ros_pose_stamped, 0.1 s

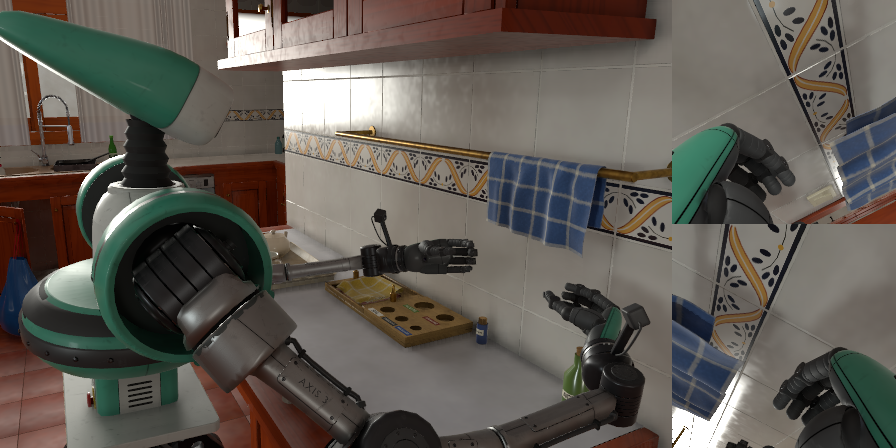R 622 -211 261, -3 98 22, 100 3 0, 32, tips 15 24 124, 21 70 125, 4 70 125, -13 71 122, -28 72 109. L 625 53 270, -4 -97 24, -100 4 -1, 32, tips 15 -24 124, 21 -70 126, 4 -71 125, -13 -70 122, -27 -72 109. Base. Camera -97 -821 591, 44 87 -23, 89 -45 -1
right_pose: {position: {x: 0.6223, y: -0.2114, z: 0.2613}, orientation: {x: -0.436, y: -0.448, z: -0.543, w: 0.560}}
right_gripper: {position: 0.0315}
right_thumb: {thumb_x: 0.0149, thumb_y: 0.0237, thumb_z: 0.1241}
right_index: {index_x: 0.0211, index_y: 0.0704, index_z: 0.1252}
right_middle: {middle_x: 0.0039, middle_y: 0.0701, middle_z: 0.1252}
right_ring: {ring_x: -0.0125, ring_y: 0.0705, ring_z: 0.1218}
right_little: {little_x: -0.0279, little_y: 0.0721, little_z: 0.1092}
left_pose: {position: {x: 0.6253, y: 0.0531, z: 0.2697}, orientation: {x: 0.425, y: -0.449, z: 0.546, w: 0.566}}
left_gripper: {position: 0.0316}
left_thumb: {thumb_x: 0.0147, thumb_y: -0.0238, thumb_z: 0.1243}
left_index: {index_x: 0.0210, index_y: -0.0701, index_z: 0.1257}
left_middle: {middle_x: 0.0038, middle_y: -0.0706, middle_z: 0.1253}
left_ring: {ring_x: -0.0128, ring_y: -0.0703, ring_z: 0.1218}
left_little: {little_x: -0.0274, little_y: -0.0723, little_z: 0.1093}
base: {forward: 0.0000, left: 0.0000, turn_left: 0.000}

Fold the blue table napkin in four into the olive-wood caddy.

right_pose: {position: {x: 0.6342, y: -0.2106, z: 0.2696}, orientation: {x: -0.429, y: -0.431, z: -0.557, w: 0.566}}
right_gripper: {position: 0.0316}
right_thumb: {thumb_x: 0.0150, thumb_y: 0.0235, thumb_z: 0.1241}
right_little: {little_x: -0.0278, little_y: 0.0723, little_z: 0.1092}
left_pose: {position: {x: 0.6382, y: 0.0472, z: 0.2781}, orientation: {x: 0.413, y: -0.433, z: 0.559, w: 0.574}}
left_gripper: {position: 0.0317}
left_thumb: {thumb_x: 0.0148, thumb_y: -0.0236, thumb_z: 0.1243}
left_index: {index_x: 0.0210, index_y: -0.0702, index_z: 0.1256}
left_middle: {middle_x: 0.0039, middle_y: -0.0706, middle_z: 0.1252}
left_little: {little_x: -0.0274, little_y: -0.0724, little_z: 0.1094}
base: {forward: 0.0000, left: -0.0001, turn_left: 0.000}
